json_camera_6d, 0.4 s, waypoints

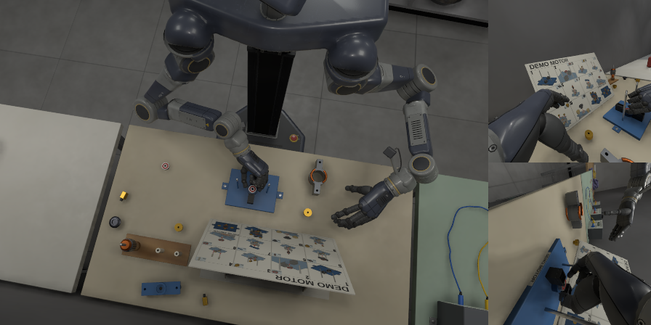R 29 80 1125, -16 84 52, 97 24 -10, 19, tips 15 23 124, 15 71 126, 6 43 73, -10 40 64, -22 40 57. L 294 120 1000, -62 17 77, 48 -70 54, 96, tips 15 12 123, 21 -106 124, 4 -106 125, -13 -107 122, -28 -104 102. Base. Camera 2010, -1 -27 -96
{"right": {"position": [0.029, 0.080, 1.125], "rotation": [0.206, -0.489, 0.848, 0.966, 0.242, -0.095], "gripper": 0.019, "thumb": [0.015, 0.023, 0.124], "index": [0.015, 0.071, 0.126], "middle": [0.006, 0.043, 0.073], "ring": [-0.010, 0.040, 0.064], "little": [-0.022, 0.040, 0.057]}, "left": {"position": [0.294, 0.120, 1.000], "rotation": [-0.624, -0.698, -0.350, 0.477, -0.696, 0.537], "gripper": 0.096, "thumb": [0.015, 0.012, 0.123], "index": [0.021, -0.106, 0.124], "middle": [0.004, -0.106, 0.125], "ring": [-0.013, -0.107, 0.122], "little": [-0.028, -0.104, 0.102]}, "base": [0.000, 0.000, 0.000]}

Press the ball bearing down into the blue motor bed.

{"right": {"position": [0.029, 0.079, 1.122], "rotation": [0.207, -0.488, 0.848, 0.965, 0.243, -0.095], "gripper": 0.018, "thumb": [0.015, 0.025, 0.124], "index": [0.015, 0.069, 0.125], "middle": [0.007, 0.043, 0.074], "ring": [-0.010, 0.041, 0.066], "little": [-0.021, 0.039, 0.059]}, "left": {"position": [0.294, 0.120, 1.000], "rotation": [-0.624, -0.698, -0.350, 0.477, -0.696, 0.537], "gripper": 0.096, "thumb": [0.015, 0.012, 0.123], "index": [0.021, -0.106, 0.124], "middle": [0.004, -0.106, 0.125], "ring": [-0.013, -0.107, 0.122], "little": [-0.028, -0.104, 0.102]}, "base": [0.000, 0.000, 0.000]}
